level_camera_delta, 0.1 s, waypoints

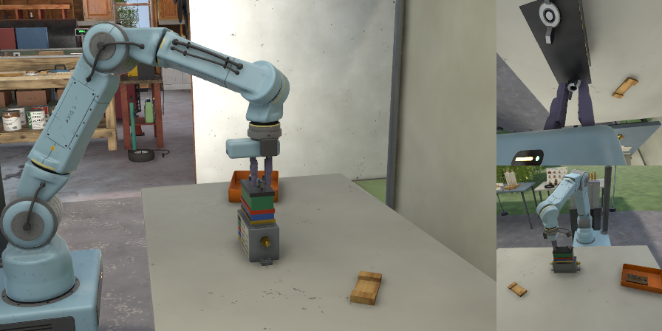R 30 319 1109, 0 100 1, 98 0 21, 16. Camera 1292, 0 25 97, 100 2 0

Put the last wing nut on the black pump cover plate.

R500504500500501500492
